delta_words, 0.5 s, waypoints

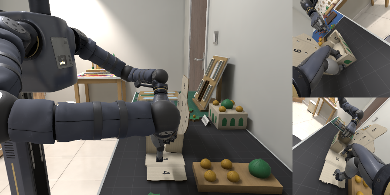R 31 309 582, 2 96 28, 8 -28 96, 39, tips 15 9 116, 15 84 116, 6 44 74, -10 40 66, -21 39 59. L 43 335 839, 3 100 -3, 7 3 100, 3, tips 15 -38 123, 23 -57 123, 7 -56 122, -10 -44 54, -22 -41 51. Base. Camera 378, 0 24 97, 100 2 0

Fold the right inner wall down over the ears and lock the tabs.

R right 9 down 46 near 29 tipnear 5 ccw 1 tipleft 1 close 1t500500500i500500500m501499501l500500500 L left 2 down 15 away 2 tipleft 2 close 3t505465481i498512495m498512494r500500501l501500499 B500500500
